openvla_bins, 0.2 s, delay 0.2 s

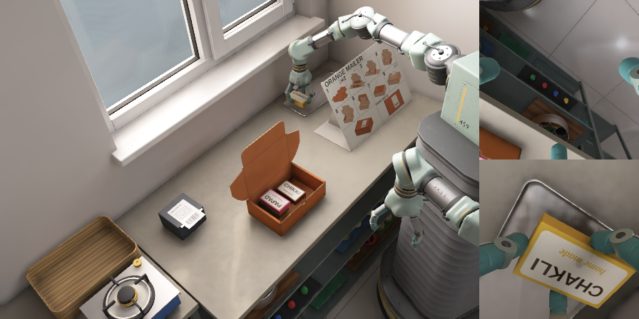R 266 -266 1987, 13 70 70, -68 -45 58, 61, tips 0 -38 146, 35 19 146, -34 19 146. L 438 182 1266, 13 70 70, 42 60 -68, 113, tips 0 65 147, 56 -32 146, -56 -32 146. Base. Camera 1291, -13 -70 -70

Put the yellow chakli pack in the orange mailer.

126 133 111 128 130 126 83 128 128 128 128 128 128 128 128 128 128 128 128 128 128 128 203 128 128 128 128 128 128 128 128 128 128 128 128
